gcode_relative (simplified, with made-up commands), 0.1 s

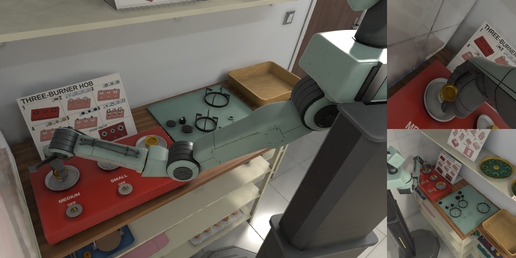R 327 723 119, 0 0 -100, 89 46 0, 43, tips 20 24 148, 30 86 150, 8 86 150, -13 52 67. Base. Camera -385 467 909, 72 -23 -65, -22 -97 9

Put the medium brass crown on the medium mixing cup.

G91 G1 X0.4 Y0.4 Z-1.6 A0.0 B0.0 C0.0 S27.7
